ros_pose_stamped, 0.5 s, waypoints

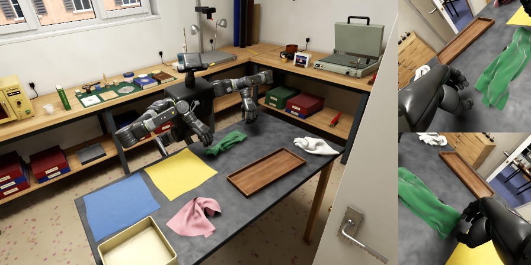R 401 -157 97, -3 10 -99, 95 31 0, 31, tips 15 24 124, 21 70 125, 4 70 125, -13 71 121, -28 73 109. L 396 150 97, -4 -11 -99, -95 31 0, 30, tips 15 -25 124, 21 -70 126, 4 -70 126, -13 -71 122, -28 -73 109. Base. Camera 1252 -754 823, -70 46 -54, 59 80 -8
right_pose: {position: {x: 0.4013, y: -0.1569, z: 0.0966}, orientation: {x: -0.588, y: -0.807, z: -0.031, w: 0.042}}
right_gripper: {position: 0.0309}
right_thumb: {thumb_x: 0.0149, thumb_y: 0.0241, thumb_z: 0.1242}
right_index: {index_x: 0.0212, index_y: 0.0696, index_z: 0.1250}
right_middle: {middle_x: 0.0042, middle_y: 0.0702, middle_z: 0.1249}
right_ring: {ring_x: -0.0128, ring_y: 0.0707, ring_z: 0.1211}
right_little: {little_x: -0.0281, little_y: 0.0733, little_z: 0.1093}
left_pose: {position: {x: 0.3956, y: 0.1499, z: 0.0973}, orientation: {x: 0.585, y: -0.809, z: 0.032, w: 0.047}}
left_gripper: {position: 0.0302}
left_thumb: {thumb_x: 0.0153, thumb_y: -0.0248, thumb_z: 0.1243}
left_index: {index_x: 0.0211, index_y: -0.0699, index_z: 0.1256}
left_middle: {middle_x: 0.0044, middle_y: -0.0701, middle_z: 0.1257}
left_ring: {ring_x: -0.0125, ring_y: -0.0709, ring_z: 0.1217}
left_little: {little_x: -0.0276, little_y: -0.0731, little_z: 0.1091}
base: {forward: 0.0000, left: 0.0000, turn_left: 0.000}

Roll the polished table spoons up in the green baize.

right_pose: {position: {x: 0.3889, y: -0.1430, z: 0.0760}, orientation: {x: -0.313, y: -0.949, z: -0.007, w: 0.025}}
right_gripper: {position: 0.0325}
right_thumb: {thumb_x: 0.0148, thumb_y: 0.0228, thumb_z: 0.1245}
right_index: {index_x: 0.0212, index_y: 0.0702, index_z: 0.1251}
right_middle: {middle_x: 0.0041, middle_y: 0.0698, middle_z: 0.1249}
right_ring: {ring_x: -0.0128, ring_y: 0.0711, ring_z: 0.1212}
right_little: {little_x: -0.0280, little_y: 0.0736, little_z: 0.1093}
left_pose: {position: {x: 0.3704, y: 0.1249, z: 0.0767}, orientation: {x: 0.310, y: -0.950, z: 0.011, w: 0.030}}
left_gripper: {position: 0.0318}
left_thumb: {thumb_x: 0.0153, thumb_y: -0.0234, thumb_z: 0.1245}
left_index: {index_x: 0.0211, index_y: -0.0703, index_z: 0.1257}
left_middle: {middle_x: 0.0044, middle_y: -0.0701, middle_z: 0.1258}
left_ring: {ring_x: -0.0125, ring_y: -0.0708, ring_z: 0.1217}
left_little: {little_x: -0.0276, little_y: -0.0729, little_z: 0.1091}
base: {forward: -0.0001, left: 0.0000, turn_left: 0.000}
